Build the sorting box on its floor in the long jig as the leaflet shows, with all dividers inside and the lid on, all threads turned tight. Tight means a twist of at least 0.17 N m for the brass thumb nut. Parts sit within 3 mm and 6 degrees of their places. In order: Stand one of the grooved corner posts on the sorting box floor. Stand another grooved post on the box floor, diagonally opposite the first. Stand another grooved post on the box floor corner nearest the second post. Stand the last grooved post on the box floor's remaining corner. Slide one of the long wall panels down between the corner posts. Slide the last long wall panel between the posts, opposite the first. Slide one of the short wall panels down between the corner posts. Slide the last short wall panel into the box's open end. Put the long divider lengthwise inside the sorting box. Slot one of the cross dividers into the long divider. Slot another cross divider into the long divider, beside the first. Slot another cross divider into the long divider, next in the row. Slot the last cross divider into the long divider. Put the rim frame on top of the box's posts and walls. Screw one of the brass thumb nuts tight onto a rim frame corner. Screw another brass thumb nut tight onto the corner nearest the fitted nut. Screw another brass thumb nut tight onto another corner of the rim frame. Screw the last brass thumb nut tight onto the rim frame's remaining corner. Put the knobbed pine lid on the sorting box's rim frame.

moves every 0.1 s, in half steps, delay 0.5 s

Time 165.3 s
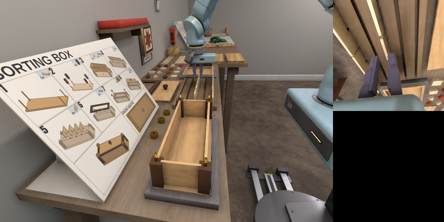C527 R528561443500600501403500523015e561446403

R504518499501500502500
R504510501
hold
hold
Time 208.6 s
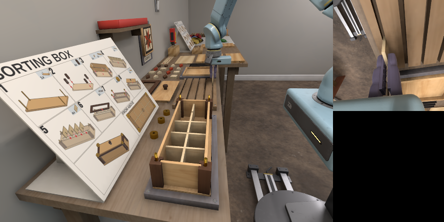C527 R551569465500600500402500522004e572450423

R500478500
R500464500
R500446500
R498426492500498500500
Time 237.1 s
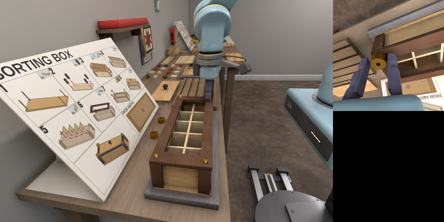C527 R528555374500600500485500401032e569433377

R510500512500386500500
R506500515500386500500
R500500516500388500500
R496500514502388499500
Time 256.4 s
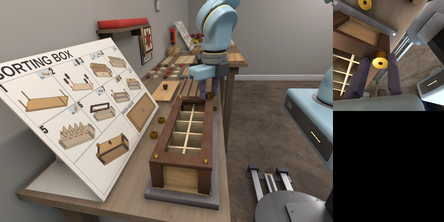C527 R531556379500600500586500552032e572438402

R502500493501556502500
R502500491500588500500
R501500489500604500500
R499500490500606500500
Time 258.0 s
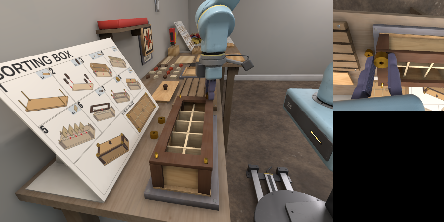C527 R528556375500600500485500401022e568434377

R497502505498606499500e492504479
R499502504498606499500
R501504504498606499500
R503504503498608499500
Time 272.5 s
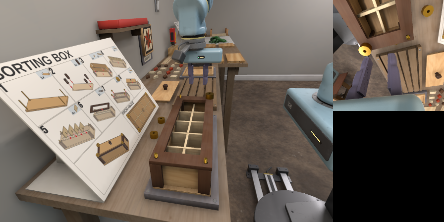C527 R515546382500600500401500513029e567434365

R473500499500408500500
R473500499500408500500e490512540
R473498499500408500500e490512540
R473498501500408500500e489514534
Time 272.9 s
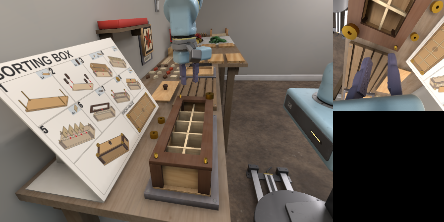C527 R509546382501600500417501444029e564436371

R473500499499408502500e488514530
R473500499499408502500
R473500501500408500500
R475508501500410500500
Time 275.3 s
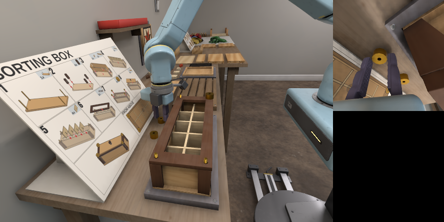C527 R493577381500600500581500442029e543461390

R499500498500500500471
hold
hold
hold
hold
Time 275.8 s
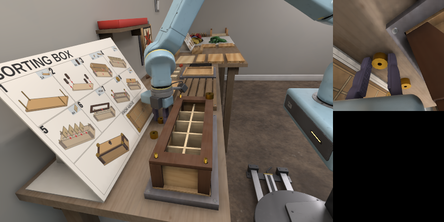C527 R493579381500600500581500442029e542463391

hold
R500496500
R500478500
R500454500
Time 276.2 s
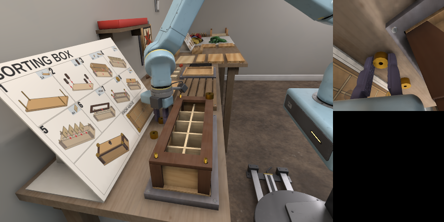C527 R493579381500600500581500442023e542462390

R502430501
R502412501
R502406501500496500500
R504410501500488500500
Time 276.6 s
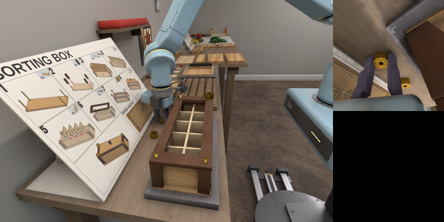C527 R493578381500600500581500442022e543461390

R519438503499460498500
R533468505499432498500
R540488510500418500500
R540496510500414500500
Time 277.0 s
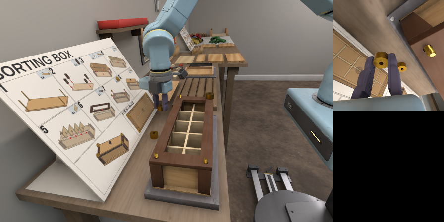C527 R493561381500600500582500442022e551450390

R540500508500414500500
R538502508500418500500
R533500507500432500500
R524500506499448498500
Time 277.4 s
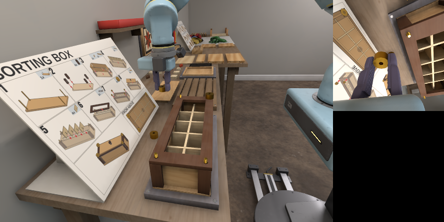C527 R498550382500600500597500476022e560444395

R513500503499472498500
hold
hold
hold
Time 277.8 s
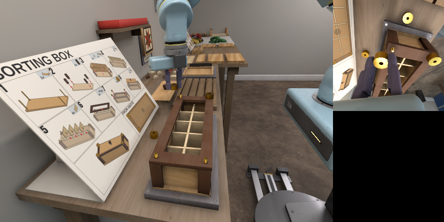C527 R507550384500600500592500539022e565442401

R499512498500500500500
R499524496
R499524498
R499518498
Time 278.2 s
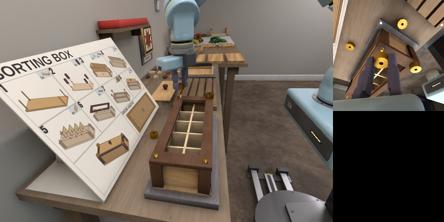C527 R509550384501600500584499554022e566442402

R500514500
R500512500
hold
R500502500
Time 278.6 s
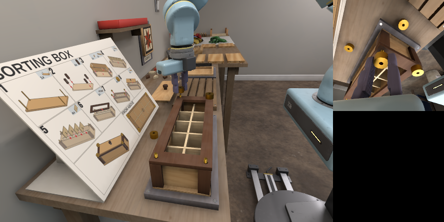C527 R509553384501600500584499554022e563444402

hold
hold
R501502496500546500500
R504502491500594500500
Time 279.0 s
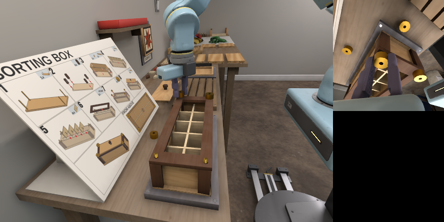C527 R509556384501600500584499554022e562445402

R501502489500612500500
R501502487500616500500
R499504488500618500500
R497504488498616501500
R495504489498616499500
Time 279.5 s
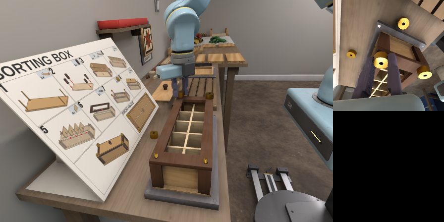C527 R509556383501600500597500523022e562444399

R493504490498616499500
R492504492499616498500
R492504494498616499500
R493504496498616499500
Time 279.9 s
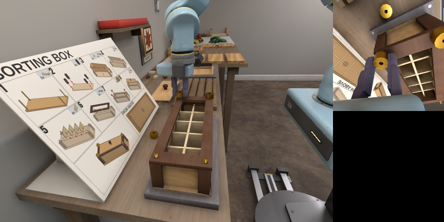C527 R509556381500600499579500439022e561441389

R493504498497616497500
R494504500497618497500
R494506500498616499500
R496506501498616499500
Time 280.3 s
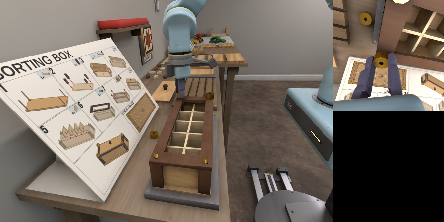C527 R506556380499600500502500400022e559441379

R499506502496616499500
R501506502496616499500
R503506503496616499500
R505508503496618499500
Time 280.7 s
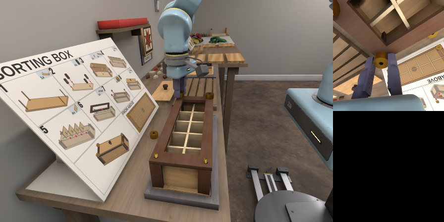C527 R504555381499600501424500436022e557442369

R506508500498618499500
R508508500498618499500e491516461
R510508497498616499500
R511508495498616499500
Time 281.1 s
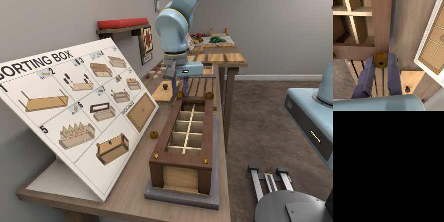C527 R504555384499600502402499518022e555444360

R511510495498610499500
R506508492498572499500
R502508491498526499500
R500508492498504499500
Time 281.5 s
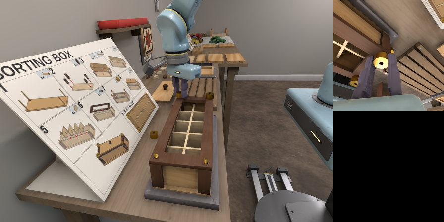C527 R505555386500600502453498588022e553447351

hold
R500508492498498499510
R501508496
R499508498498494499500
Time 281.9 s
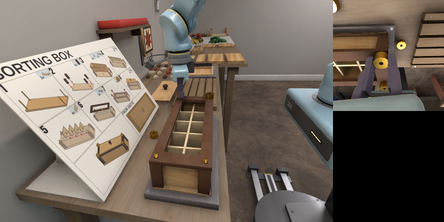C527 R507555386500600502505498600022e552450344

R495506497498456501500
R488504495498410501500
R488502493498388501500
R487500489500382500500
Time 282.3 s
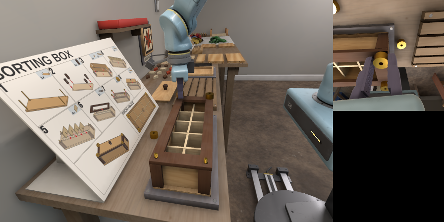C527 R507555386500600501506499600032e552450345

R490498488500382500500
R492498486498384501500
R494498487498384501500
R496498487499384502500
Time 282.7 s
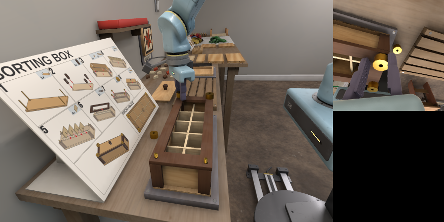C527 R505556386500600501452499588032e553448352

R502498485501386502500
R504498486500386500500
R507498488500386500500
R508500492501388502500
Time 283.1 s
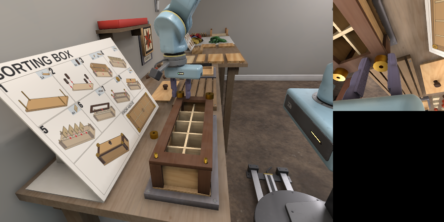C527 R503556383500600500402500518032e554445361

R512500492501386502500
R513498494500386500500
R514498498502388499500
R515500502502386501500
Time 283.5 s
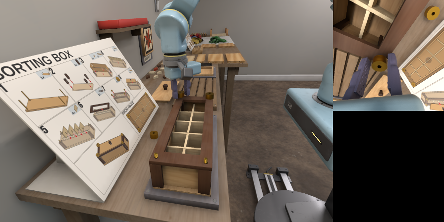C527 R504556380500600500424500435032e556442370

R514500504500386500500
R513500509500386500500
R511500511500386500500
R510500512500388500500
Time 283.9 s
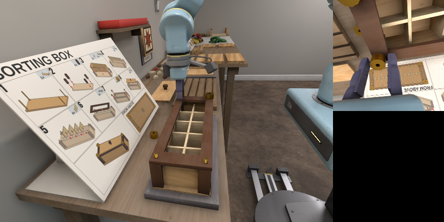C527 R507556379500600500501500400032e559441378

R506500513500388500500
R502500516500386500500e509512556
R498498515500388500500
R493500512500394500500
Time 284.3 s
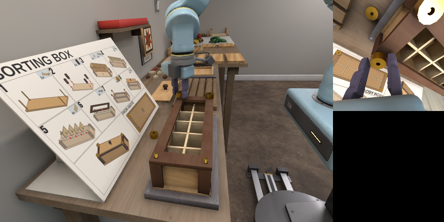C527 R510556380500600500578500437032e561441388

R493500506500428500500
R497500503500472500500
hold
hold
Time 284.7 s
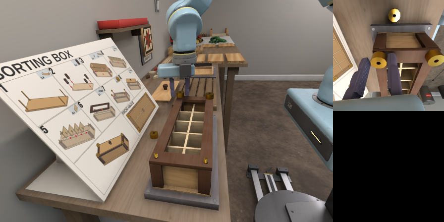C527 R510556383500600500598500518032e562443399

R499500498498512501468
R501500498498528501500
R502502493500562500500
R503502489500596500500
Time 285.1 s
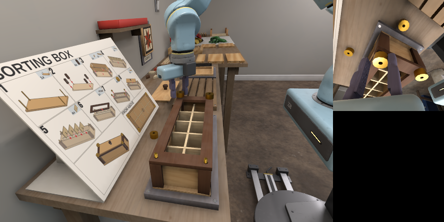C527 R509556384500600500587500549032e563445402

R501502487500612500500
R501502487500612500500
R499502488500612500500
R497502488499612498500
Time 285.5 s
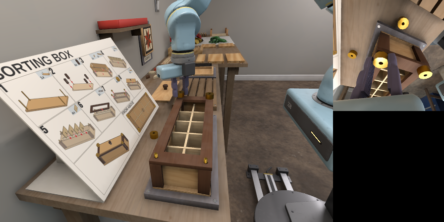C527 R510556383500600500597500526023e562444400

R495502489498612499500
R493502490498614499500
R492502492499614498500
R492502494498612499500
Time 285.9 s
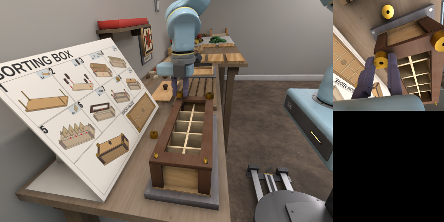C527 R509556381500600500583500444022e561441390

R493502496498612499500
R491504498498614499500
R494504500498614499500
R494504502498612499500
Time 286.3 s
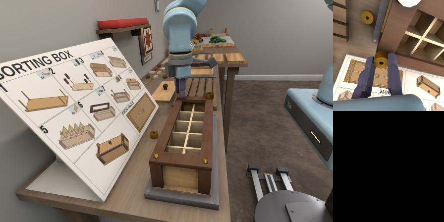C527 R507555380500600501512501401022e559441380

R497504503498614499500
R497504503498614499500
R499504504498614499500
R501506504496612499500
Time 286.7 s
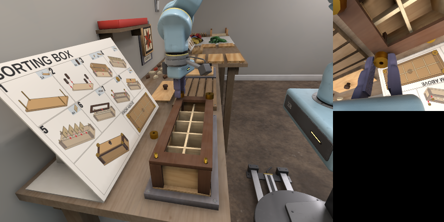C527 R505555381500600501433500426022e557442371

R505506503496612499500
R507506502498614499500
R509506502498614499500
R510506499498612499500
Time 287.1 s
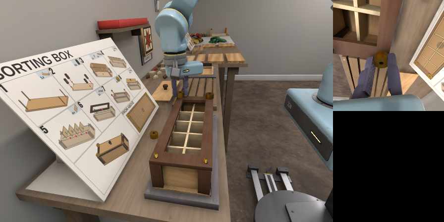C527 R504555383500600501400500504022e555444363

R512508497498612499500
R511508495498606499500
R507508494498566499500
R502508493498522499500
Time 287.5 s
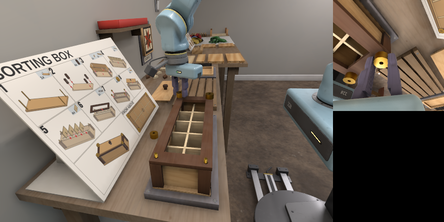C527 R505555386500600501438499579022e554446354

hold
hold
R501508498498498499510
R500506500498490499500
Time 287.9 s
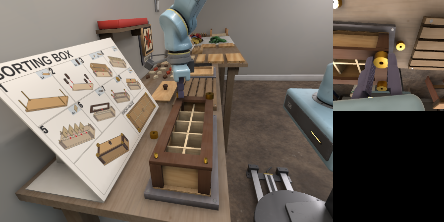C527 R507555386499600501504499600022e553449345

R496506499498450499500
R489502497498406501500
R486500494499388502500
R487500489501384502500
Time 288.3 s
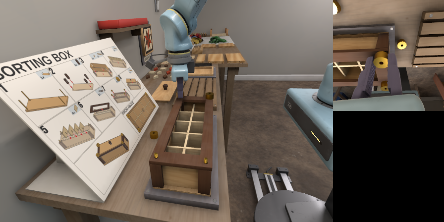C527 R507555386499600501506499600023e553450345

R490500488500382500500
R492500486500384500500
R494498485498384501500
R498498486501384502500
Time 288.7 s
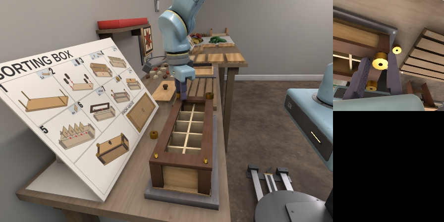C527 R505556386500600500450500587032e553447353

R503500487501386502500
R504500486500388500500
R507498490500386500500
R510500491501386502500
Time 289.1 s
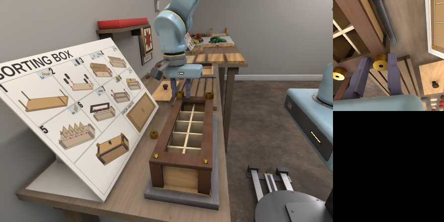C527 R503556383500600500401500516032e554445362

R510500493501386502500
R513500494500386500500
R514498498500386500500e511496547
R515498502501386502500e511496549
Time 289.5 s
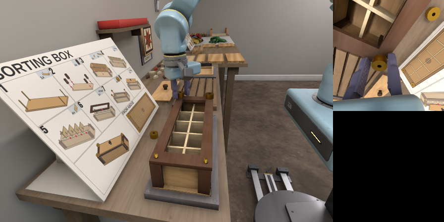C527 R504556380500600500425500434032e556442370

R514500506501388502500
R512500507500386500500
R511500509500386500500
R510500514500386500500
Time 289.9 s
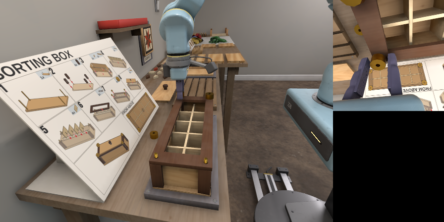C527 R507556379500600500504500400032e559441379

R506500515500386500500
R502500516501386502500
R496500514501388502500
R493500510500396500500
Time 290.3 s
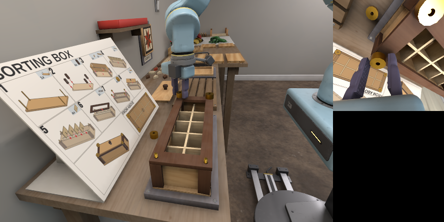C527 R510556380500600500579500438032e561441389

R491500507500432500500
R499500504500476500500
R500500500
hold
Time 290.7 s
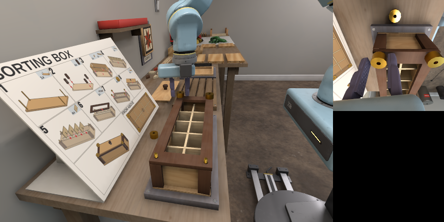C527 R510556383500600500598500521032e562443399

R500500500500502500468
R499500498500510500500
R501502498500524500500
R502502493500558500500
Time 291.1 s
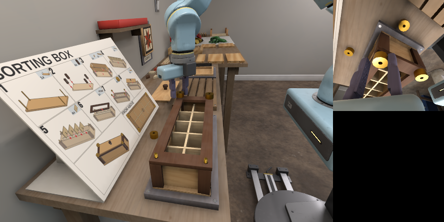C527 R509556384500600500587500549032e562445403

R503502489500594500500
R501502487500610500500
R499502488498612499500
R497502488498612499500
R495502489500614500500
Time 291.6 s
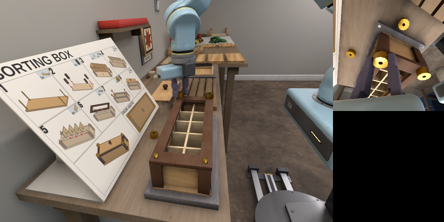C527 R509556383500600500593500536023e562444400

R495504489499612498500
R493504491499612498500
R492504492499614498500
R490504494498614499500
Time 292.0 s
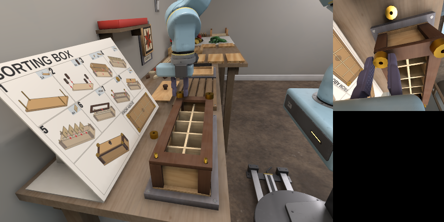C527 R509556381500600500589500455023e561442390

R491504496498612499500
R491504498498612499500
R494504500498612499500
R494504502498614499500
